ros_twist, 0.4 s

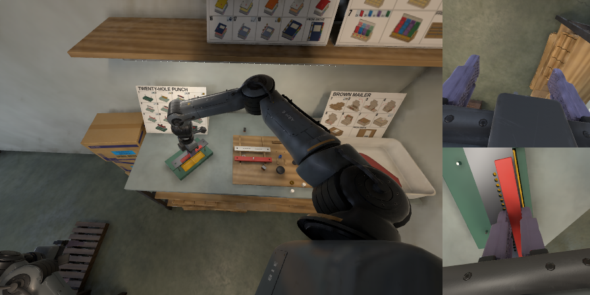R 553 -287 136, 0 1 -100, -98 18 0, 17. L 603 303 151, 0 0 -100, 58 -82 0, 94. Base. Camera 199 -57 811, 30 -44 -85, -82 -57 0

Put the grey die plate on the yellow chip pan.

right_twist: {linear: {x: 0.000, y: -0.001, z: -0.024}, angular: {x: 0.00, y: 0.00, z: 0.00}}
right_gripper: {position: 0.000}
left_twist: {linear: {x: 0.000, y: 0.000, z: 0.000}, angular: {x: 0.00, y: 0.00, z: 0.00}}
left_gripper: {position: 0.094}
cmd_vel: {linear: {x: 0.000, y: 0.000}, angular: {z: 0.000}}
